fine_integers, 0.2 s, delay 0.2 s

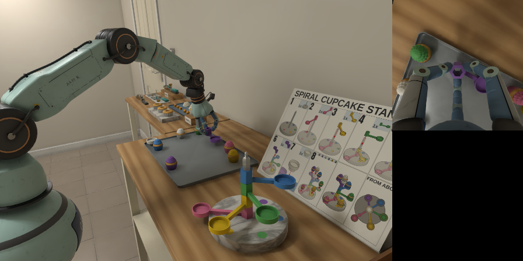R 672 284 934, 30 14 -94, -6 -98 -17, 23, tips 0 -20 146, 17 10 146, -17 9 146. Base. Camera 140 -759 1344, 39 86 -33, 90 -44 -8
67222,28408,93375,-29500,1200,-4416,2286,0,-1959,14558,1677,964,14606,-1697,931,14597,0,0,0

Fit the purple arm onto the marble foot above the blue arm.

64758,19892,98876,-29080,-2618,-4084,794,0,-1269,14260,604,393,14081,-668,395,14080,5,-1,0
